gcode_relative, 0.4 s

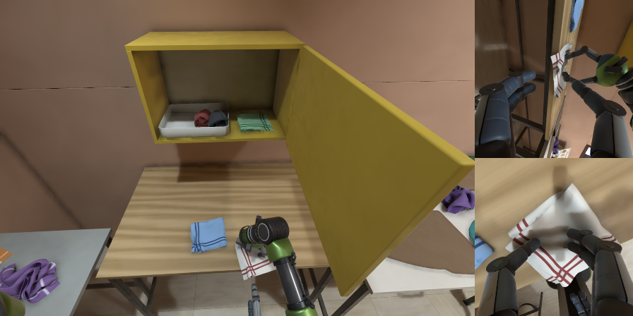R 515 1 800, 16 -8 -98, -19 -98 5, 41, tips 0 -30 146, 12 28 147, -12 28 147. L 352 -13 802, 94 16 -31, 30 6 95, 56, tips 0 37 146, 12 -36 147, -12 -36 147. Base. Head 7 39. Camera 117 11 1576, 77 10 -63, 13 -99 0

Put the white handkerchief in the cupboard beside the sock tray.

T1 G91 G1 X-2.1 Y0.2 Z-0.2 A0.0 B0.0 C0.0 S39.6
T1 M100 (thumb) 0.0 2.3 -0.3
T2 G91 G1 X0.0 Y0.0 Z0.0 A0.0 B0.0 C0.0 S56.1
